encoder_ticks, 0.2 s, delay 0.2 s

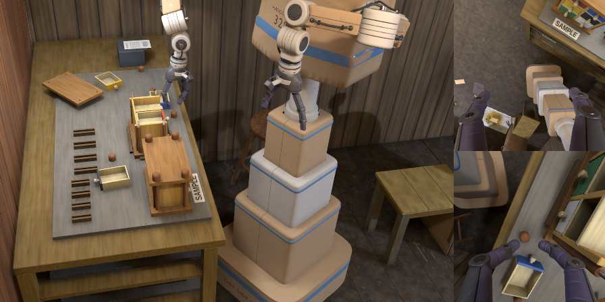R joints 86 56 -122 115 -51 -23 150, 327 -346 85, 16 3 -99, 98 -13 16, 30, tips 0 -24 146, 0 23 146. L joints 116 26 -100 110 -83 22 -97, 359 195 322, 0 0 -100, 0 -100 0, 126, tips 0 75 146, 0 -74 147. Torso joints 649. Base. Camera 1421 1020 1205, -56 -56 -61, -73 69 4
3025,2686,659,3358,1472,1781,3751,30,0,-24,146,0,23,146,3363,2347,906,3297,1101,2294,941,126,0,75,146,0,-74,147,649,0,0,2048

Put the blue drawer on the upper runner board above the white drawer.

2991,2764,682,3177,1519,1972,3790,30,0,-24,146,0,23,146,3362,2347,905,3296,1100,2294,940,126,0,75,146,0,-74,147,649,0,0,2048
